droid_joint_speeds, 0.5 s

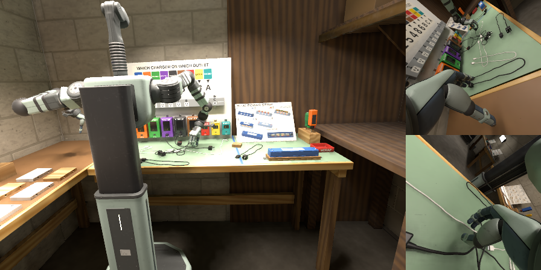R joints 106 8 -29 90 -55 -48 -143, 365 -290 51, 2 9 -100, -85 52 3, 22, tips 12 22 104, 20 57 105, 5 57 105, -8 34 56. L joints 140 103 52 112 79 -24 -137, 333 381 174, 0 -1 -100, -43 90 -1, 81, tips 13 10 103, 18 -89 104, 3 -90 105, -11 -90 102. Torso joints 829. Base. Camera -905 -416 447, 97 6 -25, 4 -100 -5

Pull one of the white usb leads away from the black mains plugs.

[-0.20, -0.26, -0.08, 0.07, 0.14, 0.19, -0.21, 0.73, 0.000, 0.000, 0.000, 0.000, 0.000, 0.000, 0.000, 0.000, 0.000, 0.000, 0.000, 0.000, 0.00, 0.00, 0.00, 0.01, 0.00, 0.00, 0.01, 0.00, 0.000, 0.000, 0.000, 0.000, 0.000, 0.000, 0.000, 0.000, 0.000, 0.000, 0.000, 0.000, 0.000, 0.000, 0.000, 0.000]
